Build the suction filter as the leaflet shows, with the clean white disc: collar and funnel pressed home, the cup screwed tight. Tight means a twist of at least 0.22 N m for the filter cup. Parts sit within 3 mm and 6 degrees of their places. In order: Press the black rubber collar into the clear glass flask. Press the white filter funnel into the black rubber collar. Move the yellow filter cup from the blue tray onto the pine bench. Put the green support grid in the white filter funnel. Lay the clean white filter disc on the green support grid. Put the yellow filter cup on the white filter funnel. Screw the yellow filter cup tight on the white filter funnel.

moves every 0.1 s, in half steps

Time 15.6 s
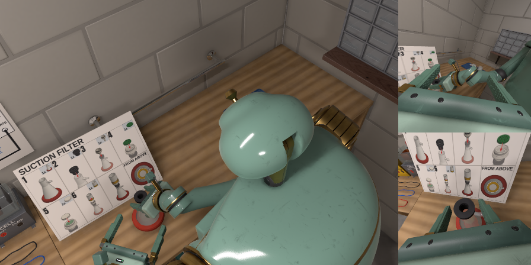C551 R428764398432560543554500584064e534743396 L445714352529507595596498471110e466725239

R499486504500502500500
R498468512500504500504
R510450529497508500500
R524444547498512499500
R546458564500514500500
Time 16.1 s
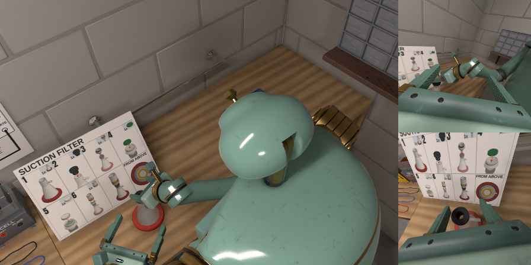C551 R431755404435560546558500581068e534743396 L445714352529507595596498471110e466725239

R564478577500514500504
R576494581500514500500
R580504579500514500500
R580510576501512498500
R581512575500510497503
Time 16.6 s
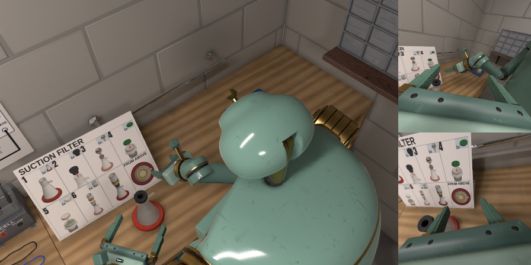C551 R450753423441561553567501574072e550746403 L445714352529507595596498471110e466725239

R581514575500510500500
R582516573500510500500
R582518573500508500500
R582516570500508500500
R582516570501508498500e584474533
